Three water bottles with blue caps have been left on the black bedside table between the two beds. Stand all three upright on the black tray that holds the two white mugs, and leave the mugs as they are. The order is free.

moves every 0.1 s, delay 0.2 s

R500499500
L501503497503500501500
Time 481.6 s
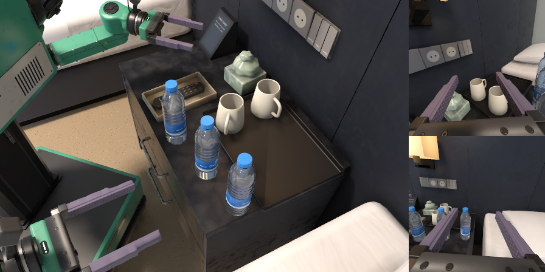C552 R474619306586510551551503414080e353631278 L492639439596507471471504404080e371650428

R499500501 L502507491507500502500
L502510486510501505500
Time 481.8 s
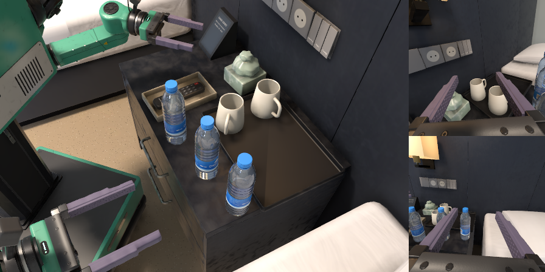C552 R474619306586510551551503414080e353631278 L493640439596508472471505404080e371650428

L502513483512503510500
L501512485512505513500
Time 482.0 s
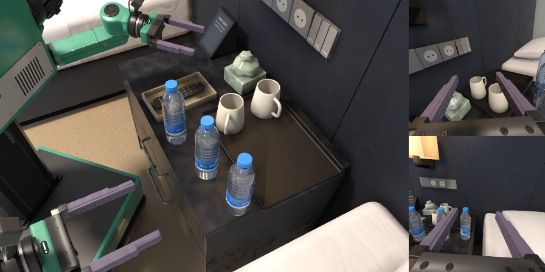C552 R474619306586510551551503414080e353631278 L493642436595512472471510405080e371650428

L498510487510507514500
L496507490507508515500
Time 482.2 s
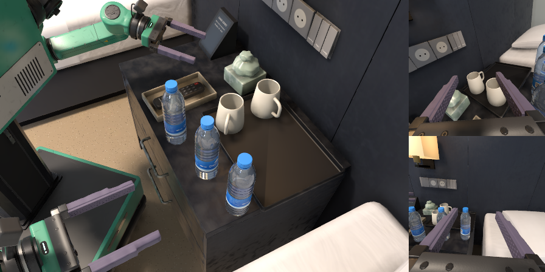C552 R474619306586510551551503414080e353631278 L494644433594519472469515406080e370649433

L494505491506509516500
L492503492505510516500
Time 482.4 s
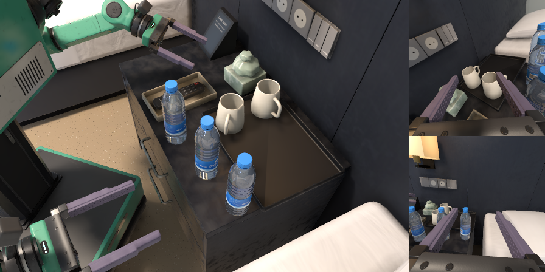C552 R474619306586510551551503414080e353631278 L494647430588534468460519410080e371647441

L490502493504511515500
L488501492503511515500
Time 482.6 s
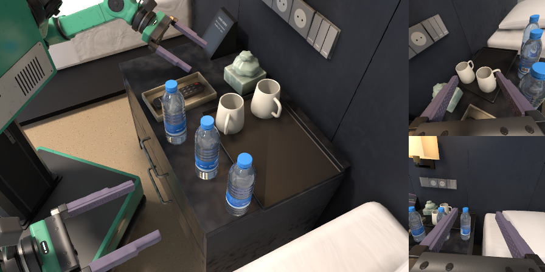C552 R474619306586510551551503414080e353631278 L492648428581546464452517414080e375646449

L486500492503512515500
L482499492503513514500
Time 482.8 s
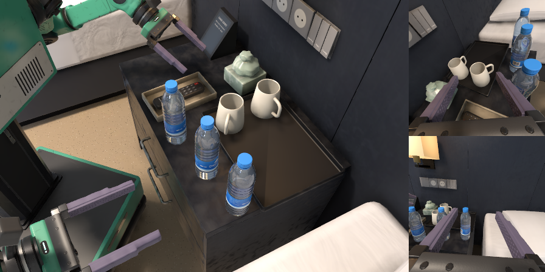C552 R474619306586510551551503414080e353631278 L490648426572556459443514419080e380644456

L478498491503514512500
L472497489503515511500
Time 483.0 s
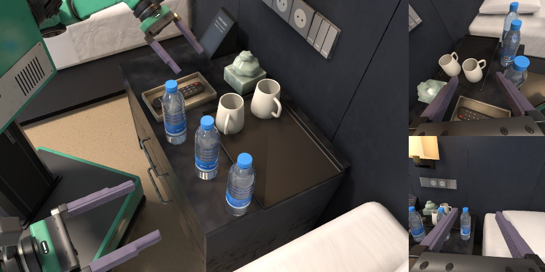C552 R474619306586510551551503414080e353631278 L487648424561565454435508425080e385641462

L466495487503516509500
L466495488503514506500
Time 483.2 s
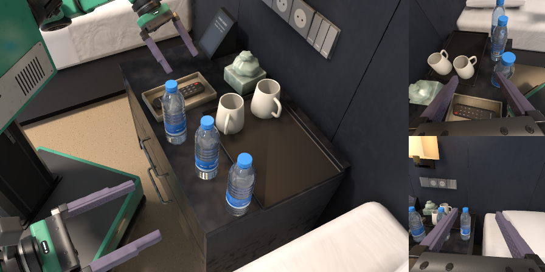C552 R474619306586510551551503414080e353631278 L481648422550571450426504432080e389638467

L471496490502511503500
L481497493501507501500
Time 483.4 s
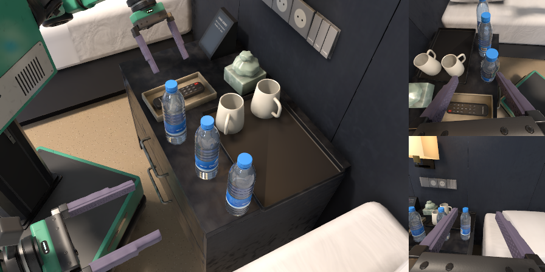C552 R474619306586510551551503414080e353631278 L474647419539575446419501441080e390636469

L492499497
hold
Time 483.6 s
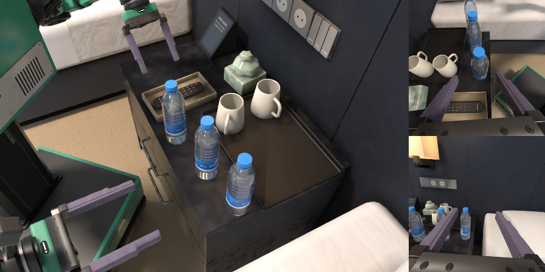C552 R474619306586510551551503414080e353631278 L468646417534576445415500447080e388636469

hold
L500501499
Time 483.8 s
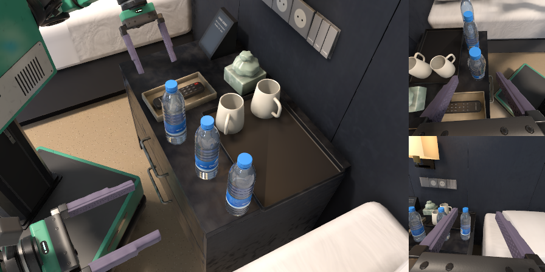C552 R474619306586510551551503414080e353631278 L467646417534576445414500448080e387636468

L502510493500498500500
L505521487500495500500
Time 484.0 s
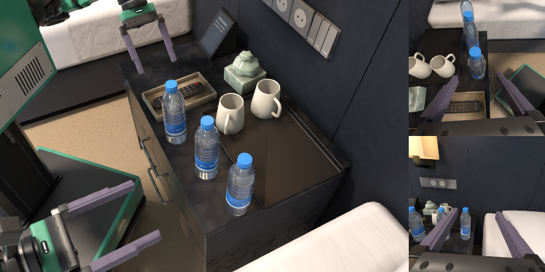C552 R474619306586510551551503414080e353631278 L467646417534576444414500448080e387636468

L511530480500495500500
L516536476500497500500
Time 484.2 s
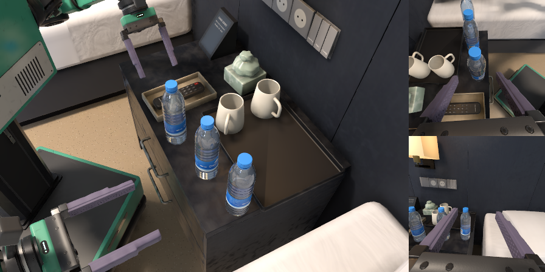C552 R474619306586510551551503414080e353631278 L468650415535576445416500446080e387636468

R500499500 L518538475500498499500e514509497
L517535476
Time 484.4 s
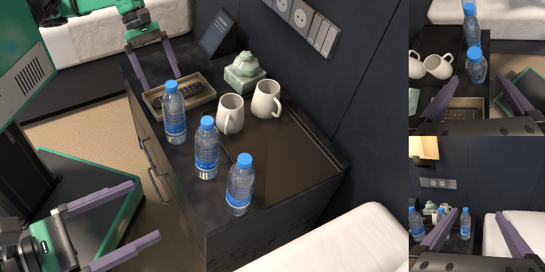C552 R474619306586510550550503414080e353631278 L471657410536576446417500444080e387637467

L512526481
L508516488
